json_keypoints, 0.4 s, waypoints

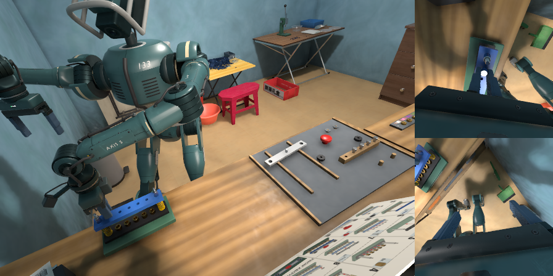R 329 -255 310, 0 0 -100, 0 -100 0, 110. L 504 -26 126, 0 0 -100, -86 -50 0, 14. Base. Camera 826 359 623, -79 -13 -60, -7 99 -13
{"right": {"points": [329.2, -254.8, 429.7, 329.1, -189.9, 309.7, 329.2, -319.9, 309.7]}, "left": {"points": [503.1, -26.0, 246.5, 489.1, -34.8, 126.4, 518.1, -17.9, 126.5]}, "base": [0.0, 0.0, 0.000]}

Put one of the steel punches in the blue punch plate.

{"right": {"points": [329.3, -254.7, 430.0, 329.3, -189.7, 310.0, 329.4, -319.7, 310.0]}, "left": {"points": [502.6, -25.5, 236.9, 491.3, -33.3, 116.9, 515.3, -19.3, 116.9]}, "base": [-0.1, 0.2, 0.000]}
